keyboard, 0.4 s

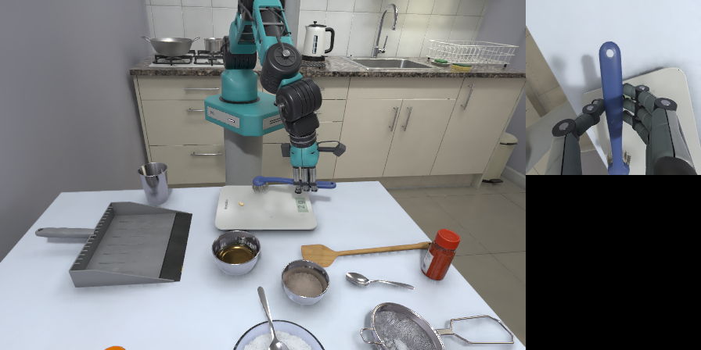R 127 383 638, 21 97 14, -25 19 -95, 17, tips 0 -16 122, 19 16 123, 0 16 123, -19 14 123. Camera 465, 1 50 87, 100 -3 0

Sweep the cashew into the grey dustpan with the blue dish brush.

> a11 f1 w1 i1 q8 l1 x15
